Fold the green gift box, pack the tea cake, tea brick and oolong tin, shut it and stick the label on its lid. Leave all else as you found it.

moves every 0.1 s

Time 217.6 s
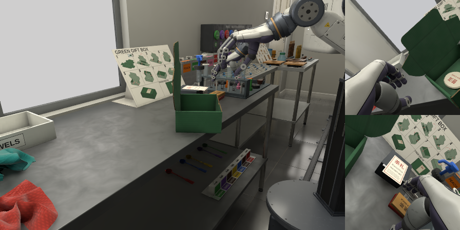C519 R562561545498600503408497540096t515489623i521604624m504605626r488604622l472602604e600519616 L542528428465593513587537468028t515475624i521433626m504432625r488432621l472430609e647535397

R488518546497519498500e520502525
R490513530498512499500
R495505512
hold
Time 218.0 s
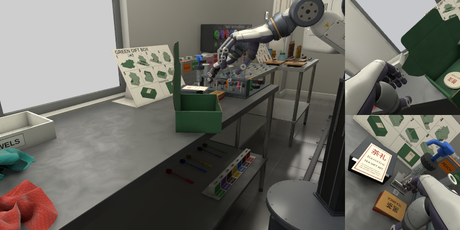C519 R558566558500600500417500556096t515489623i521604624m504605626r488604622l472602604e606520623 L542528429465593513587537468028t515475624i521433626m504432625r488432621l472430609e647535397

hold
hold
R497507502t500509501i500487501m500489500r500489500l500491504
R494514505
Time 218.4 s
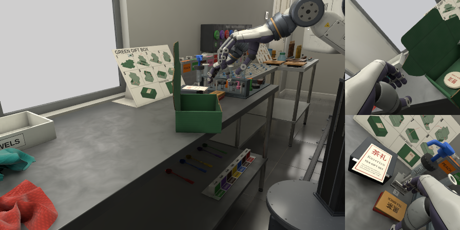C519 R558566558500600500417500556094t515492624i521600625m504602626r488601622l472599605e606520623 L542528428465593513587537468028t515475624i521433626m504432625r488432621l472430609e647535397

R493518506i500495500m500489500r500490499l500495502
R493517505t500505500i500498500m500496500l499500500
R496518503t500501500i501500500m500501500r500498500
R498518501t500506501i500496500m500500499
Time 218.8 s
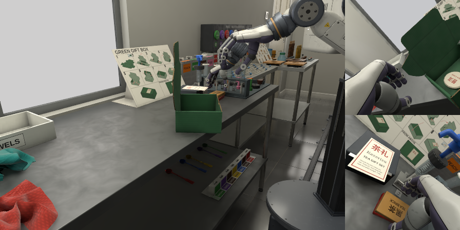C519 R555573560500600500417500556077t515500624i521592626m504592626r488591621l473590609e608522623 L542528428465593513587537468028t515475624i521433626m504432625r488432621l472430609e647535397

R500516500t500501500i500501500
R500512500t500505500i500499500m500498500l500503499
R500510500t500509500i500496500m500497500
R500509500t500499500i500501500m500499501
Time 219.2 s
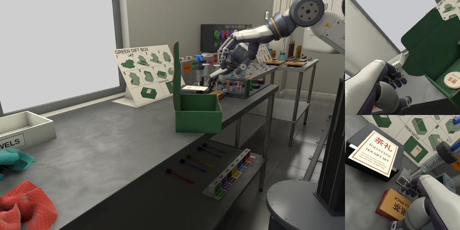C519 R555579560500600500417500556069t515506625i521590626m504591625r488591622l473592608e609524623 L542528428465593513587537468028t515475624i521433626m504432625r488432621l472430609e647535397

R500506500t500497500i500501500
Rm500501500
hold
hold
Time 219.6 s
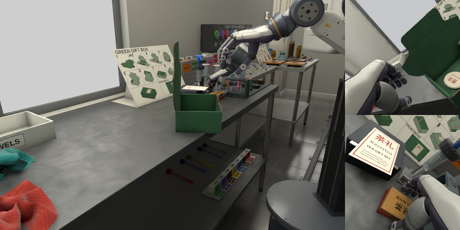C519 R555581560500600500417500556072t515503625i521591626m504591625r488591622l473593608e609525623 L542528428465593513587537468028t515475624i521433626m504432625r488432621l472430609e647535397

Re494491501
Re488481502
Re485475502
Re485474501
